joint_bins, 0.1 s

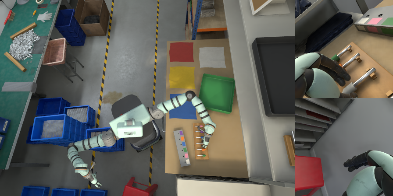R joints 143 136 -82 127 138 -109 58, 378 -423 197, 0 0 -100, 100 0 0, 81, tips 13 -10 103, 18 89 104, 3 90 105. L joints 59 111 -52 95 -51 54 125, 535 438 26, -3 -18 -98, -86 50 -7, 23, tips 12 -21 104, 18 -57 105, 3 -57 105. Torso joints 91. Base. Camera 565 115 1592, -38 7 -92, 47 87 -13

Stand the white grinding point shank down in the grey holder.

128 128 128 128 128 128 128 255 128 128 128 128 128 128 128 128 128 128 128 128 128 128 128 128 72 128 128 128 128 128 128 128 128 128 128 128 128 128
